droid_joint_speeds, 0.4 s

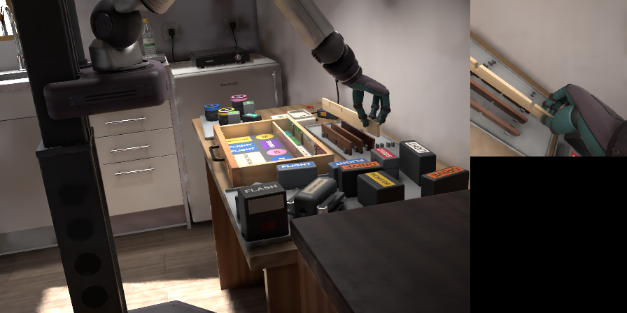R joints 33 62 31 91 63 -11 -92, 651 -68 857, 2 2 -100, 100 2 2, 0, tips 17 38 124, 27 53 125, 5 53 125, -13 52 122, -27 52 110. Torso joints 748. Base. Camera 68 -1181 1195, 19 93 -31, 97 -23 -10

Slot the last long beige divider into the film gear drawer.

[0.33, -0.01, 0.28, 0.34, -0.40, -0.17, 0.19, 1.00, 0.000, 0.000, 0.000, 0.000, -0.003, -0.002, 0.000, 0.000, 0.000, 0.001, -0.002, -0.003, 0.002, -0.003, -0.002, 0.000, 0.000, 0.000, 0.000]
